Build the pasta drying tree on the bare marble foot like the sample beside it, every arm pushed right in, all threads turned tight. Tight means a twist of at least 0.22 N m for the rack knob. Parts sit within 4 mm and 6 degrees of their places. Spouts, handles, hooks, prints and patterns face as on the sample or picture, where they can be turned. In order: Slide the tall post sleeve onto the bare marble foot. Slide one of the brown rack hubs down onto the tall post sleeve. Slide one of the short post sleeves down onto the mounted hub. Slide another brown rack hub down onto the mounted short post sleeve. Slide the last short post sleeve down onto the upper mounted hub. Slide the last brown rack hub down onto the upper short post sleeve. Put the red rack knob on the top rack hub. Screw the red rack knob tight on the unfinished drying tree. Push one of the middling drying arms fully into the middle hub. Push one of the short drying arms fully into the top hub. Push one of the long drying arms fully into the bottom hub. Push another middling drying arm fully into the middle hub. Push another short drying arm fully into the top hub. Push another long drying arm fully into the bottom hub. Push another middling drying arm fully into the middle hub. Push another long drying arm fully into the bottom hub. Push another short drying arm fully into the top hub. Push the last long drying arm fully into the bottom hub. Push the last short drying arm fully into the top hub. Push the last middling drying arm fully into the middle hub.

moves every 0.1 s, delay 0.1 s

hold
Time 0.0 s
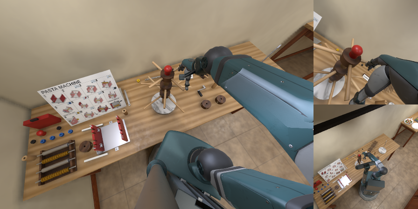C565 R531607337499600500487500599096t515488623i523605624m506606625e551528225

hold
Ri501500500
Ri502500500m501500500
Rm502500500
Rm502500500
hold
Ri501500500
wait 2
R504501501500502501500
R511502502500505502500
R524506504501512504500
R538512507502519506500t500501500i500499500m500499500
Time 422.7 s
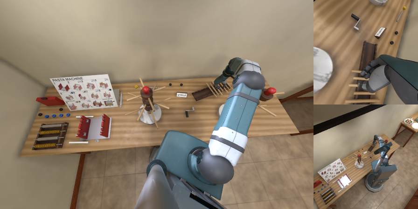C565 R633689378560580492421560511017t515531624i524562625m506563626e588589314

R489528511500471500500
R490529510500474500500
R494522507500483500500
R497513503500492500500
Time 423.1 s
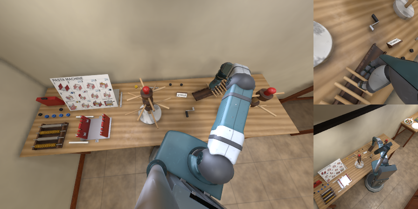C565 R628701384558580517424560477017t515531624i524562625m506563626e586596317

R499506500
hold
hold
R500504500
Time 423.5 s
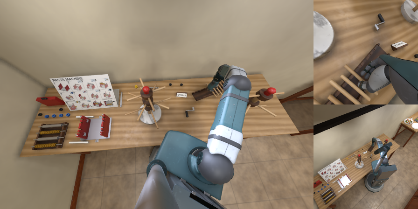C565 R627705385556580521425560471017t515531624i524562625m506563626e585599318

R500508500
R500511501
R501512501
R501514500
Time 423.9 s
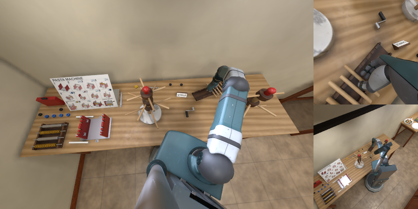C565 R627709385556580521425560471017t515531624i524562625m506563626e585602318

R502513500
R503513501
R504511502
R503508501
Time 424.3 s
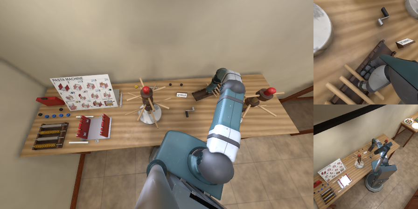C565 R628715386556580521425560471017t515531624i524562625m506563626e586608319

R502505501
hold
hold
Rt500505500i500495500m500495500
hold
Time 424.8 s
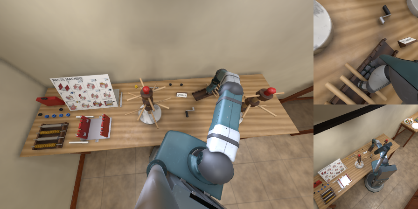C565 R629716386556580521425560471017t515531624i524562625m506562625e586611319

Rt500505500i500495500m500494500
Rt500501500i500496500
Rt500507498i499496499m500497498
Rt501514495i499494497m500494496
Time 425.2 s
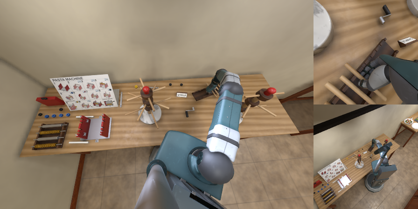C565 R629716386556580521425560471010t515534625i524558626m506558626e586611319

Rt502519492i498492496m500492495
Rt502518493
Ri498491497m499491497
Rm499491496
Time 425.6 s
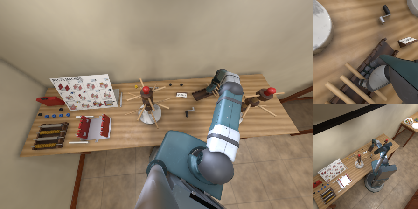C565 R629716386556580521425560471007t516536624i524558625m507558625e586611318

hold
R500499499
R501493498
R501485496500503500500
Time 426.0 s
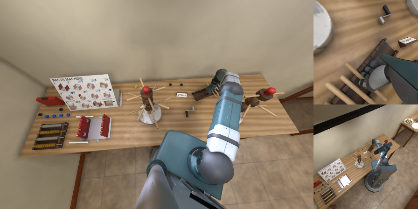C565 R629716386556580521425560471007t516536624i523558625m507558625e586611318

R503472489500508500500
R505460483499512500500
R508453479499515501500
R509451478498516501500
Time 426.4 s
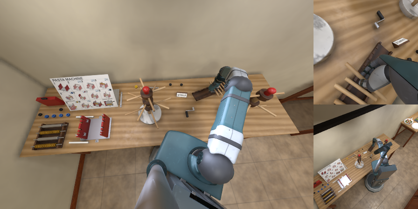C565 R630705381558580515423560479007t516536624i523558625m507558625e587597317

R510449479498517501500
R511449480498517501500
R511448481499516500500
R512448482499516500500
